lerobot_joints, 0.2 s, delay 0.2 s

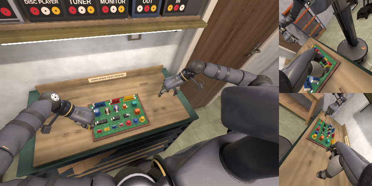R joints 78 56 -80 117 98 -58 -24, 443 -126 137, 0 0 -100, 17 99 0, 55, tips 15 -1 124, 15 94 125, 6 44 74, -10 40 66, -22 40 59. L joints 109 75 -124 102 133 -75 -98, 392 328 100, -1 -4 -100, 37 93 -5, 0, tips 15 -39 124, 16 -56 125, 6 -45 63, -10 -42 56, -22 -41 51. Torso joints 717. Camera 78 252 739, 55 -29 -78, -34 -93 11
{"right_j1.pos": 78.1, "right_j2.pos": 56.3, "right_j3.pos": -80.2, "right_j4.pos": 116.6, "right_j5.pos": 98.5, "right_j6.pos": -58.4, "right_j7.pos": -24.3, "right_grip.pos": 57, "right_thumb_x.pos": 14.9, "right_thumb_y.pos": -0.7, "right_thumb_z.pos": 124.3, "right_index_x.pos": 15.0, "right_index_y.pos": 94.3, "right_index_z.pos": 125.3, "right_middle_x.pos": 5.8, "right_middle_y.pos": 43.8, "right_middle_z.pos": 74.4, "right_ring_x.pos": -9.9, "right_ring_y.pos": 40.1, "right_ring_z.pos": 65.9, "right_little_x.pos": -21.7, "right_little_y.pos": 39.6, "right_little_z.pos": 59.3, "left_j1.pos": 108.6, "left_j2.pos": 74.8, "left_j3.pos": -124.0, "left_j4.pos": 102.3, "left_j5.pos": 132.6, "left_j6.pos": -74.6, "left_j7.pos": -98.0, "left_grip.pos": 0, "left_thumb_x.pos": 15.0, "left_thumb_y.pos": -39.0, "left_thumb_z.pos": 124.1, "left_index_x.pos": 16.0, "left_index_y.pos": -56.3, "left_index_z.pos": 125.1, "left_middle_x.pos": 6.4, "left_middle_y.pos": -45.2, "left_middle_z.pos": 63.0, "left_ring_x.pos": -10.3, "left_ring_y.pos": -42.1, "left_ring_z.pos": 56.2, "left_little_x.pos": -21.7, "left_little_y.pos": -40.9, "left_little_z.pos": 51.5, "t1.pos": 716.8}

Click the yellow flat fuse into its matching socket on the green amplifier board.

{"right_j1.pos": 79.4, "right_j2.pos": 56.5, "right_j3.pos": -81.9, "right_j4.pos": 116.7, "right_j5.pos": 98.9, "right_j6.pos": -57.5, "right_j7.pos": -24.4, "right_grip.pos": 58, "right_thumb_x.pos": 14.8, "right_thumb_y.pos": -1.2, "right_thumb_z.pos": 124.4, "right_index_x.pos": 15.0, "right_index_y.pos": 94.5, "right_index_z.pos": 125.2, "right_middle_x.pos": 5.7, "right_middle_y.pos": 43.9, "right_middle_z.pos": 74.4, "right_ring_x.pos": -9.9, "right_ring_y.pos": 40.1, "right_ring_z.pos": 65.5, "right_little_x.pos": -21.8, "right_little_y.pos": 39.7, "right_little_z.pos": 58.8, "left_j1.pos": 106.0, "left_j2.pos": 66.9, "left_j3.pos": -122.4, "left_j4.pos": 101.1, "left_j5.pos": 132.5, "left_j6.pos": -80.5, "left_j7.pos": -107.2, "left_grip.pos": 0, "left_thumb_x.pos": 16.0, "left_thumb_y.pos": -47.3, "left_thumb_z.pos": 121.3, "left_index_x.pos": 17.2, "left_index_y.pos": -47.9, "left_index_z.pos": 122.2, "left_middle_x.pos": 6.4, "left_middle_y.pos": -45.2, "left_middle_z.pos": 62.8, "left_ring_x.pos": -10.5, "left_ring_y.pos": -42.3, "left_ring_z.pos": 56.0, "left_little_x.pos": -21.3, "left_little_y.pos": -40.9, "left_little_z.pos": 51.4, "t1.pos": 717.7}
